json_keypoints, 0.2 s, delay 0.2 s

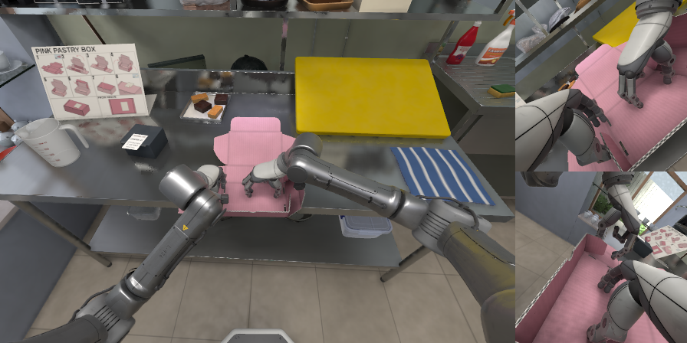R 564 -17 868, 1 0 -100, 19 98 0, 69, tips 12 8 134, 26 94 135, 7 93 135, -10 44 71. L 545 125 901, 9 -2 -100, -99 14 -9, 42, tips 14 -21 134, 26 -79 136, 7 -79 136, -11 -44 71. Base. Head 0 49. Camera 128 -1 1478, 66 0 -75, 0 -100 0
{"right": {"points": [563.1, -17.4, 988.0, 555.6, -61.1, 867.8, 572.5, 26.6, 868.1], "thumb": [11.5, 7.6, 134.0], "index": [25.8, 93.6, 135.2], "middle": [7.1, 92.8, 134.8], "ring": [-10.3, 43.6, 71.1]}, "left": {"points": [534.3, 127.2, 1020.6, 514.7, 129.7, 898.2, 575.8, 120.8, 904.0], "thumb": [13.6, -20.8, 134.4], "index": [26.0, -78.9, 135.8], "middle": [6.8, -78.9, 135.5], "ring": [-10.9, -43.6, 71.1]}, "base": [0.0, 0.0, 0.000], "head": [0.001, 0.850]}

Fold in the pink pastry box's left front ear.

{"right": {"points": [563.5, -16.9, 971.1, 554.4, -63.3, 852.2, 570.9, 24.0, 850.1], "thumb": [12.6, 13.2, 134.1], "index": [26.2, 94.8, 136.0], "middle": [6.1, 101.8, 137.8], "ring": [-10.3, 43.6, 71.2]}, "left": {"points": [533.8, 85.6, 1007.5, 504.2, 83.3, 887.6, 562.6, 87.7, 887.4], "thumb": [14.7, -23.9, 134.4], "index": [26.1, -79.0, 135.8], "middle": [6.8, -79.1, 135.6], "ring": [-10.2, -43.1, 71.1]}, "base": [0.1, 0.1, 0.000], "head": [0.004, 0.850]}
